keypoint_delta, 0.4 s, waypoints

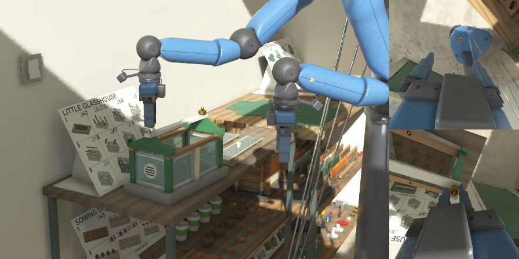R -132 491 1786, 0 100 0, -9 0 -100, 25. L 243 519 1582, 0 100 0, 7 0 100, 94. Base. Camera 734, 0 28 96, 100 -1 0

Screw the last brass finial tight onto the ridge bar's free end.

R499507499497500477502501528 L500500500 B500500500
